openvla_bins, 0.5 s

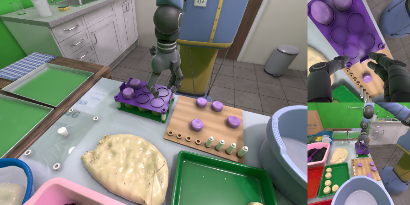R 44 -50 584, 2 69 72, 83 -41 37, 54, tips 0 -39 177, 15 38 178, -15 37 178. Camera 520, -2 -69 -72

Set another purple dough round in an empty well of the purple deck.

204 173 93 128 124 124 91 128 128 128 128 128 128 128 128 128
